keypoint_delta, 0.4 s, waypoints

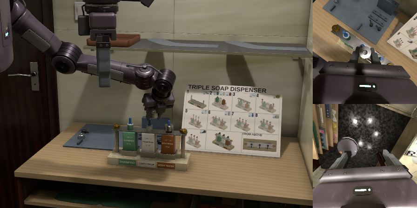R -103 183 851, 0 100 0, 16 0 -99, 110. L -9 517 1628, -20 80 56, 94 0 34, 32. Base. Camera 721, 0 28 96, 100 -1 0

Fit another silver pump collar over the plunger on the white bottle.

R500500500 L488513516496499502504499505 B500500500
